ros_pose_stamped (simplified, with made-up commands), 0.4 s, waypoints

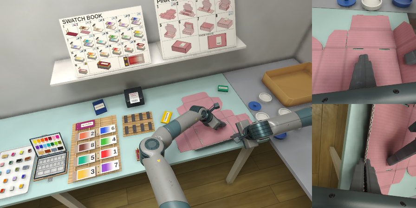R 563 -183 817, 44 0 -90, 90 -1 44, 3. L 670 -184 800, 0 -70 -71, -99 -11 11, 0. Base. Camera 117 321 1763, 65 -14 -75, -28 -96 -7
right_pose: {position: {x: 0.5632, y: -0.1827, z: 0.8173}, orientation: {x: 0.692, y: 0.686, z: 0.159, w: 0.158}}
right_gripper: {position: 0.0026}
left_pose: {position: {x: 0.6702, y: -0.1836, z: 0.7998}, orientation: {x: 0.705, y: -0.599, z: 0.246, w: 0.289}}
left_gripper: {position: 0.0000}
base: {forward: 0.0000, left: 0.0000, turn_left: 0.000}

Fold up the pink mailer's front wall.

right_pose: {position: {x: 0.5631, y: -0.1837, z: 0.8151}, orientation: {x: 0.693, y: 0.687, z: 0.154, w: 0.152}}
right_gripper: {position: 0.0000}
left_pose: {position: {x: 0.6697, y: -0.1604, z: 0.8274}, orientation: {x: 0.715, y: -0.590, z: 0.217, w: 0.306}}
left_gripper: {position: 0.0400}
base: {forward: 0.0000, left: 0.0001, turn_left: 0.000}
